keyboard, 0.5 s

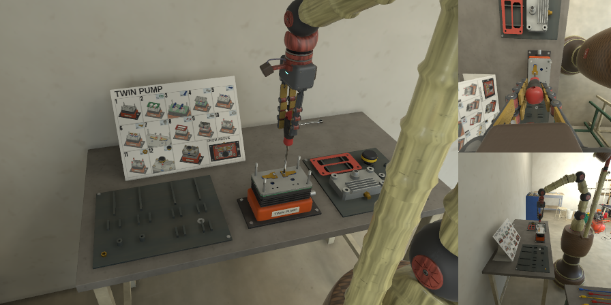R 163 498 817, -1 100 0, 34 1 -94, 31. Base. Camera 1582, 0 59 81, 100 0 0

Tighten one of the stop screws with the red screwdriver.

> d1 w2 e61 j1 x9
